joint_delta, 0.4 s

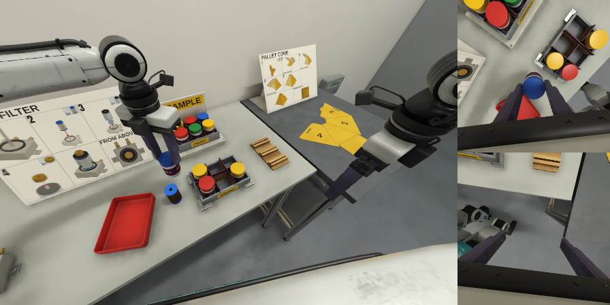R joints 81 89 -66 135 -80 101 29, 290 -350 179, 0 0 -100, 32 -95 0, 128. L joints 103 29 -98 95 102 -88 39, 466 113 168, -1 1 -100, -44 -90 0, 51. Torso joints 400. Base. Camera 147 -14 516, 65 -12 -75, -18 -98 0

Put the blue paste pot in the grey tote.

R499501499500499497499501 L482289508306508506517490 T501
